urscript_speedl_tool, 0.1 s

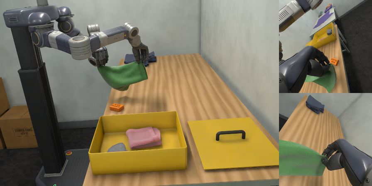R -35 400 1472, 1 100 4, 36 -4 93, 1, tips 17 43 122, 22 59 125, 4 58 125, -13 53 122, -28 55 109. L -270 400 1477, 5 99 -16, -31 17 94, 0, tips 16 -44 122, 22 -59 126, 4 -56 124, -12 -53 121, -27 -56 109. Base. Camera 639, -3 38 93, 100 8 0

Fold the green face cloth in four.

speedl(in_tool([0.012, 0.067, 0.007, 0.00, 0.00, 0.00]), a=5) # right
rq_move(255) # right
set_thumb([0.000, 0.000, 0.000]) # right
set_index([0.000, 0.000, 0.000]) # right
set_middle([0.000, 0.000, 0.000]) # right
set_ring([0.000, 0.000, 0.000]) # right
set_little([0.000, 0.000, 0.000]) # right
speedl(in_tool([-0.036, 0.060, -0.008, 0.00, 0.00, 0.00]), a=5) # left
rq_move(255) # left
set_thumb([0.000, 0.000, 0.000]) # left
set_index([0.000, 0.000, 0.000]) # left
set_middle([0.000, 0.000, 0.000]) # left
set_ring([0.000, 0.000, 0.000]) # left
set_little([0.000, 0.000, 0.000]) # left
set_base([0.000, 0.000, 0.00])
